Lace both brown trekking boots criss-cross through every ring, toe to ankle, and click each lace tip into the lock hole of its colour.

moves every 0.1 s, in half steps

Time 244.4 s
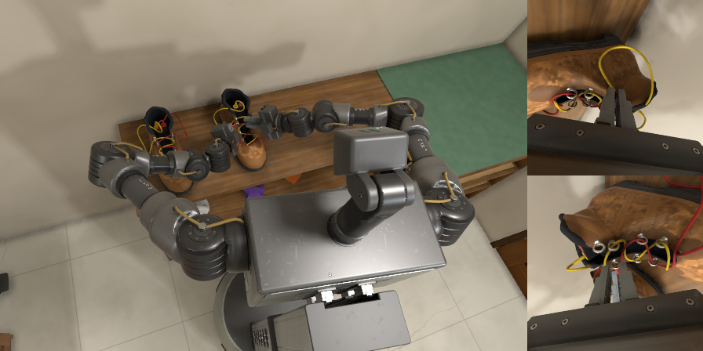C564 R512760421422554532539581457014e628706397 L499765419513550585458425551004e424707348

R486514514 L513498508508500503500
R490510513 L511500508506500501500
R491508509 L511498508504500501500
R491506507 L511498506504500503500
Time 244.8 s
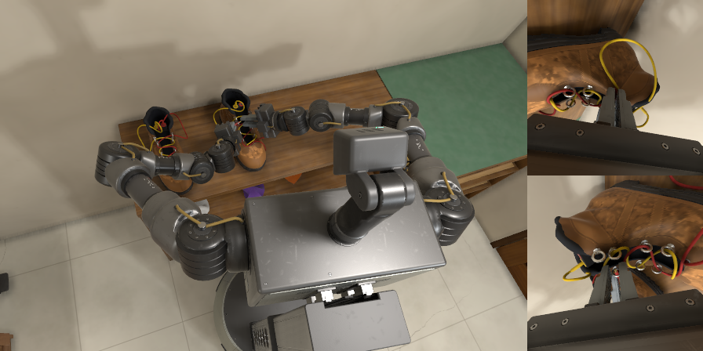C564 R509762424422554532539581457014e625707397 L501764421513547587459423548004e427710349

R489506506 L508498503
R489506504
R491506503e488496502
hold
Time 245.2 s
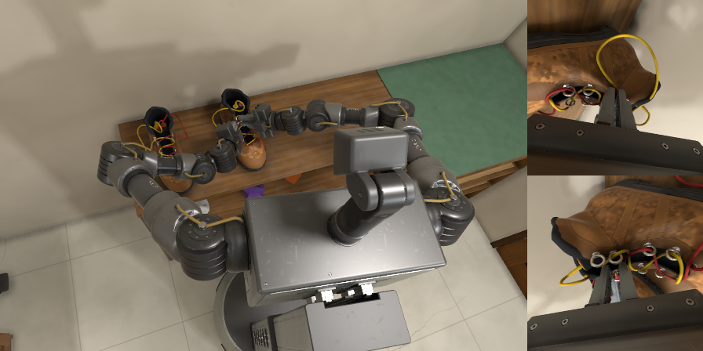C564 R507763425422554532539581457014e622707397 L502764421512547588459422547004e429711350

R498500500
hold
R500500500500500500486
hold
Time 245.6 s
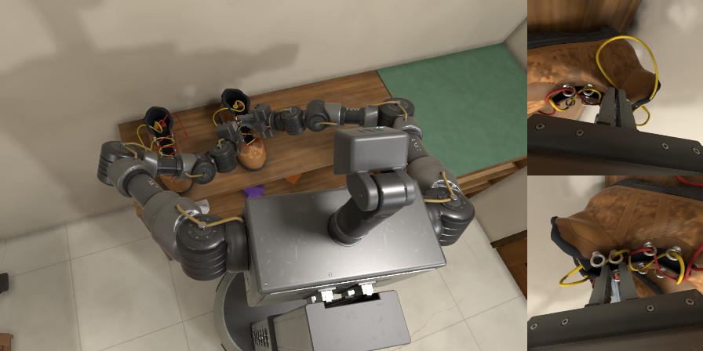C564 R507763425422554532539581457014e622707397 L502764421512547588459422547004e429711350

hold
hold
hold
hold
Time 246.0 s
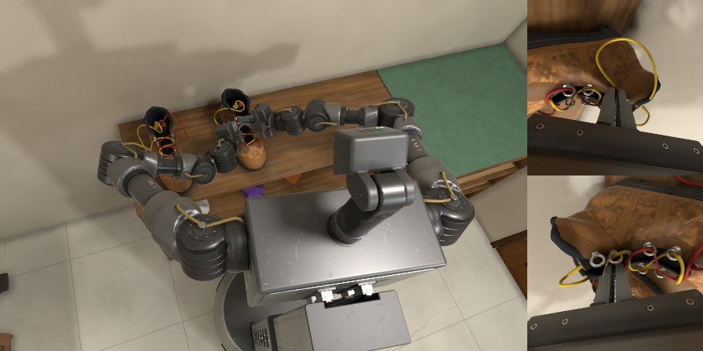C564 R507763425422555531539581457004e622707397 L501764421512547588459422547004e429711350

L502500500500500500510
L502500500500500500508
hold
L500500500
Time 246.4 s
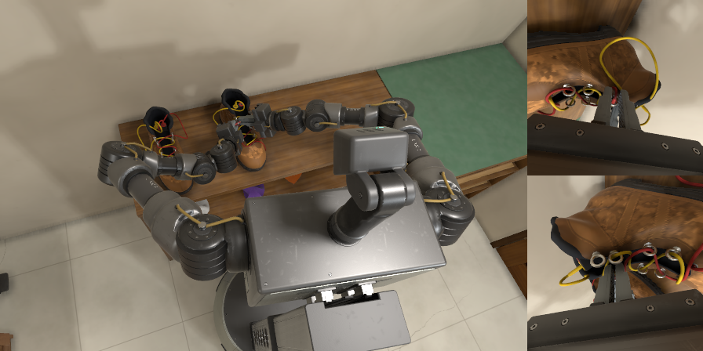C564 R507763425422555532539581457004e622707397 L502764421512546588459422547012e429711350

R504498501503506496500
R510498504507516491500
R512496504510524489500
R512496502509524491500 L498500498
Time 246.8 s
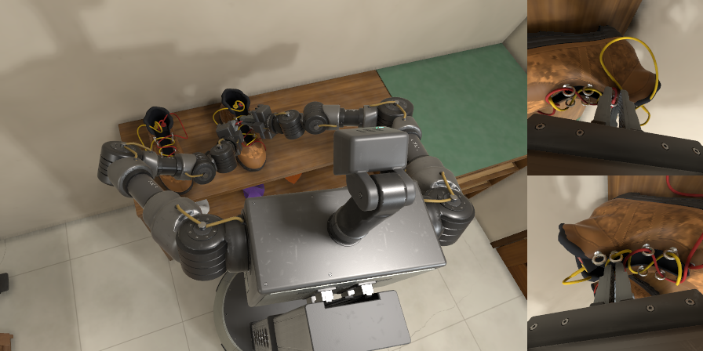C564 R509763425430557544539581456004e621707397 L502764421512546588459422547012e429711350

R510496500507520495500
R510496500505518495500 L498500498
R512496500505522495500 L496498497
R517496497505528495500 L495498495
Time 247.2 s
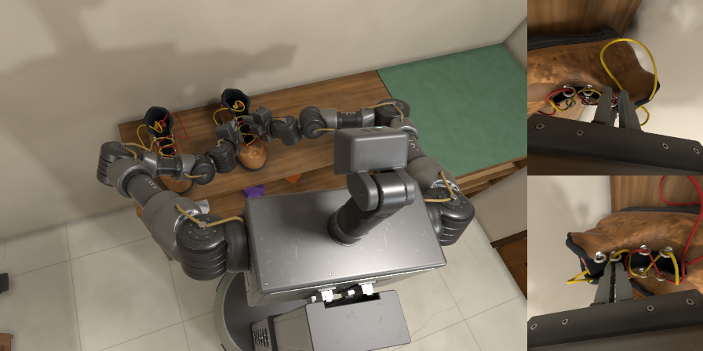C564 R511762425438557554536581454004e619708396 L501764421512547588459422547012e428711350

R519494495505530497500 L495498495
R521494495502524498500 L495498495
R520494499500518500500
R522496501500510500500 L500500498
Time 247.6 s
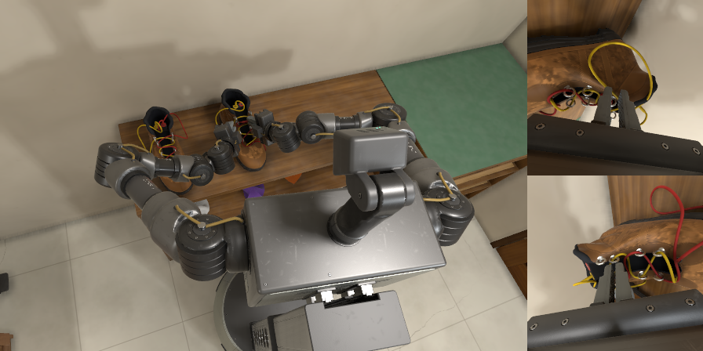C564 R516761425451557566528582449004e617711395 L500764420512546588459422547012e427710349

R518494499502504498500 L503496494
R513492496 L506490487
R507490495496496501500e514492502 L509482483498504500506e496488501
R503488494487486508500 L515476482498508498500e489476502
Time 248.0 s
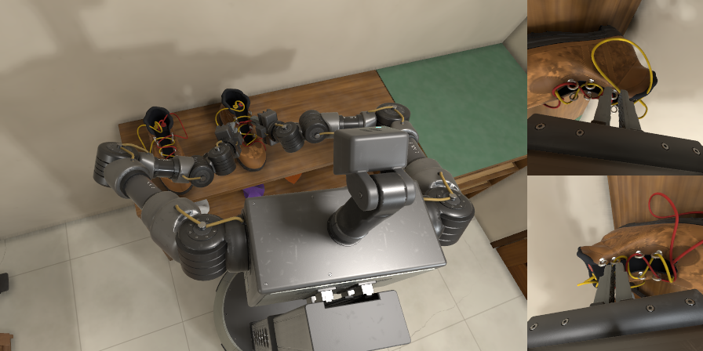C564 R518760424451557565528582449004e620711395 L501762417513547587460422548012e427710349

R501486494482478511500 L519472485496510497500
R501488494482476511500 L523472483494510497500
R498486498482476513500 L524470492494512497500
R496490499482476513500 L524476500494516497500
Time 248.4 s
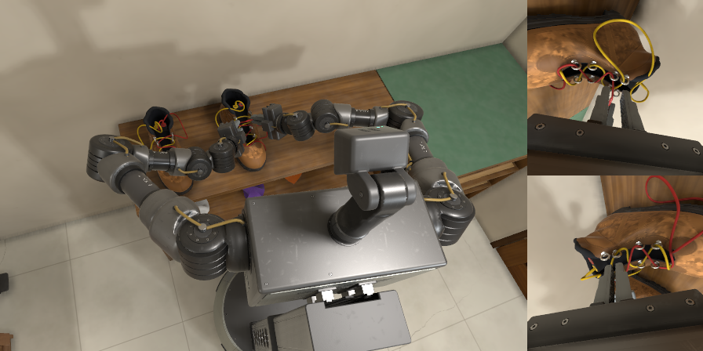C564 R518756423435560546530577443004e628708396 L506755415522550584462425554018e424703350

R496490499482476511500 L525480506495518495500
R498490500480476511500 L525482508493518495500
R498490500484480510500 L519486507494514497500
R500494500493490507500 L512492504
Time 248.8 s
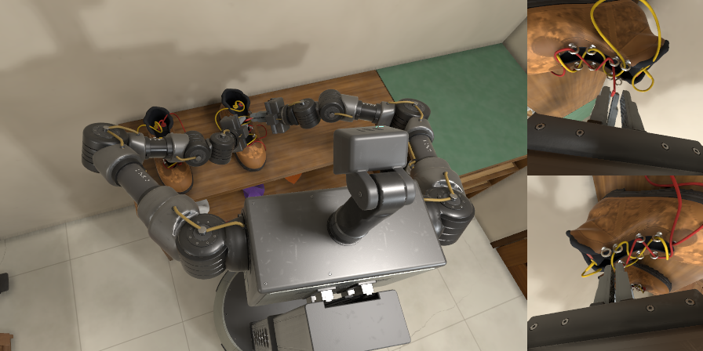C564 R517755423425559528534572439004e632706396 L511752416533552579467428561018e424695352

hold
hold
R500498498
hold
hold
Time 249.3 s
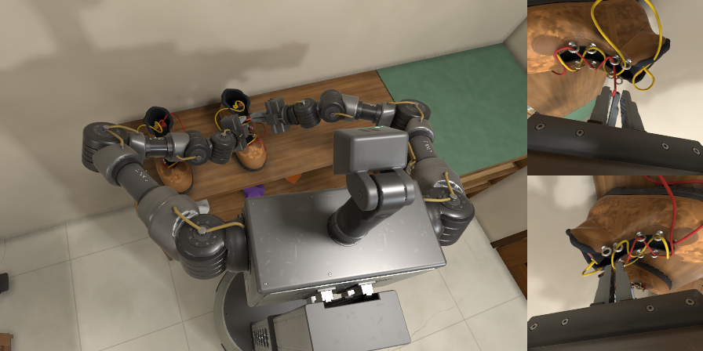C564 R517755423424559528533572439004e632706396 L511752416533552579467428561018e424694353

hold
hold
L503506507
L503512517
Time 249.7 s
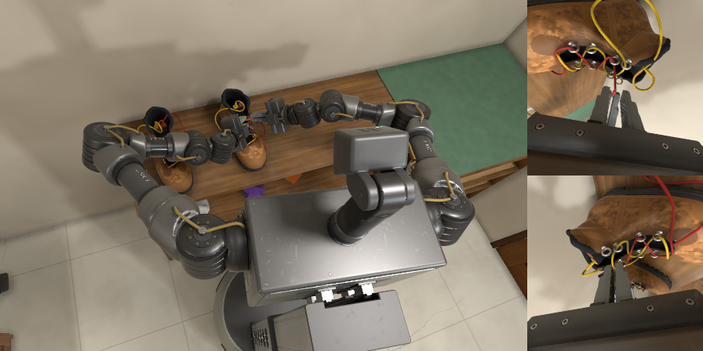C564 R517755423424559528533572439004e632706396 L511753417533552579467428561018e424695353

L505512517
L504508513
L503504507
L500502502
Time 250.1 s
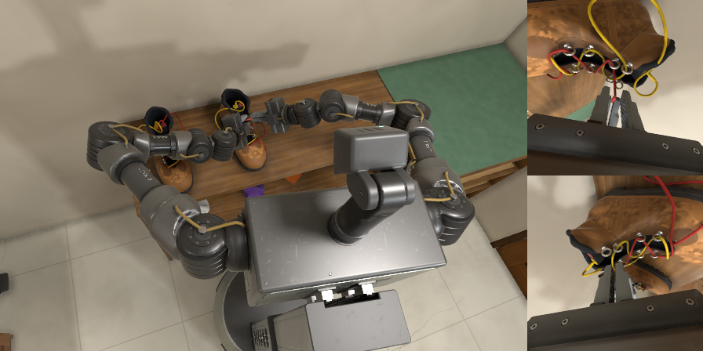C564 R517755423424559528533572439004e632706396 L512755420533552579467428561018e426696354

L500500500e503490507
Le503490507
hold
L500500500500500500482
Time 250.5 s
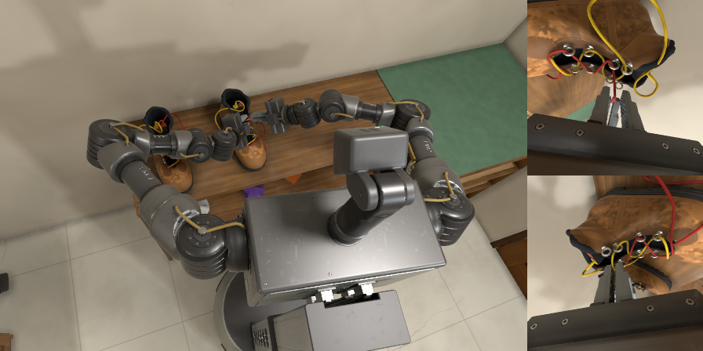C564 R517755423424559528533572439004e632707396 L512755420533552579467428561018e426695355

hold
L500500498
hold
hold
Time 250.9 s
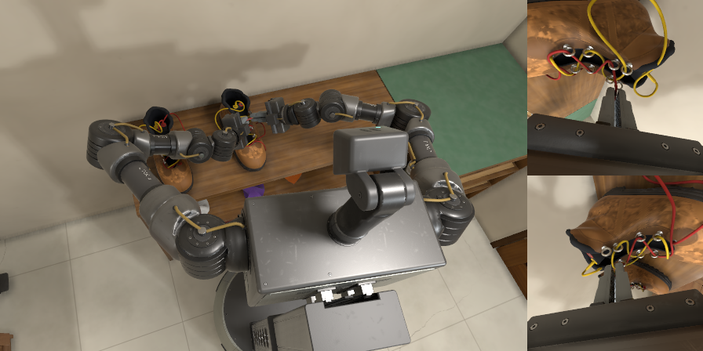C564 R517755423424559528533572439004e632707396 L512755420533552579467428561005e426695355

hold
R500498500500500500510
hold
hold
hold
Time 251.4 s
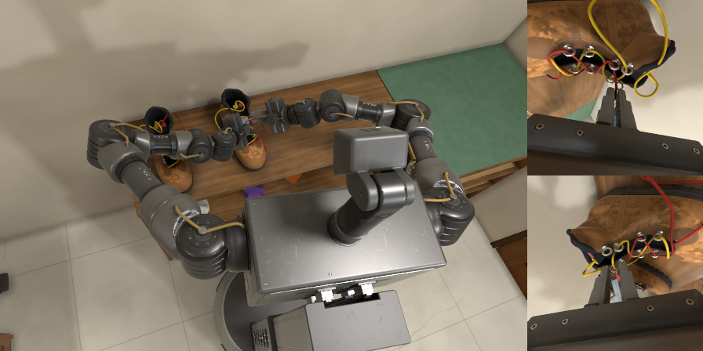C564 R517755423424559528533572439014e632706396 L512755420533552579467428561005e426695355

R504500499
R516498503
R529494509 L500498502500500502500
R528494513499504506500 L495500507497500508500
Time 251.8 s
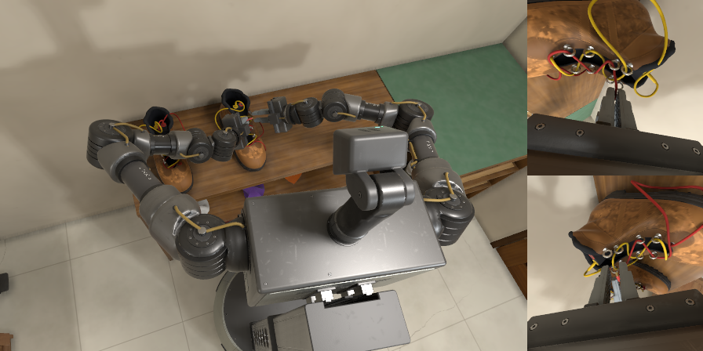C564 R519754424424559528533572439014e635706396 L512755420533552579467428561005e426694355

R522498514500506510500 L490502513496502515500
R518504513502506512500 L485502516495502519500
R516504513502508512500 L485504516495502521500
R509502509502508512500 L489506517495502517500
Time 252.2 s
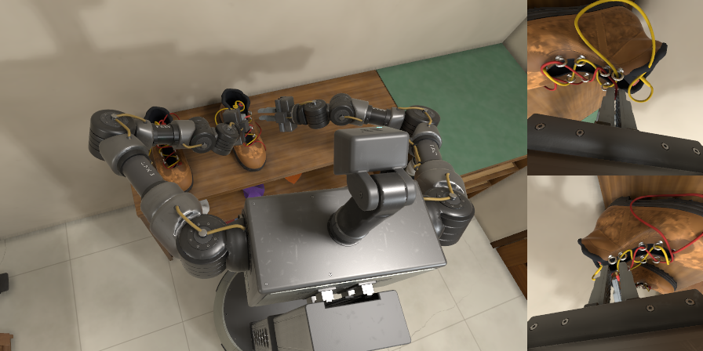C564 R524754427421552532524575438014e641710392 L509755423527558577477426564005e429688359

R499502506500508512500e508518489 L494508515494502511500
R495502503500508512500 L494508515494502509500
R495502503502508511500 L496508515496502510500
hold
